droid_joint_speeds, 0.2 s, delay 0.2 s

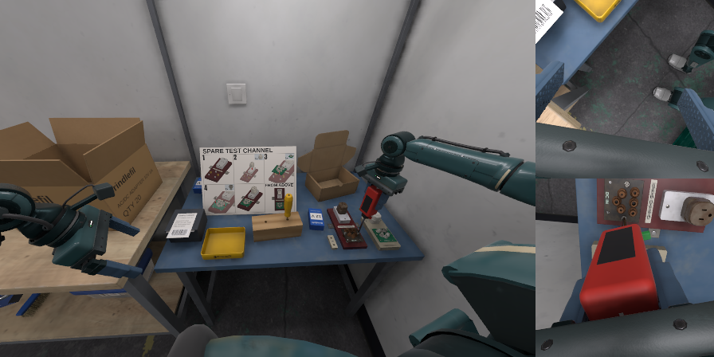R joints 78 81 -84 90 88 -86 -83, 408 -509 995, -2 -1 -100, 100 2 -2, 41. L joints 44 49 -34 114 -97 93 -28, 431 184 1043, 10 -44 -89, -98 -22 0, 110. Torso joints 468. Camera 110 -27 1412, 76 -27 -59, -33 -94 0

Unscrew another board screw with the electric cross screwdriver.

[0.00, 0.00, 0.00, -0.01, 0.01, 0.01, 0.00, 0.71, 0.00, 0.00, 0.00, 0.00, 0.00, 0.00, 0.00, 0.00, 0.000]
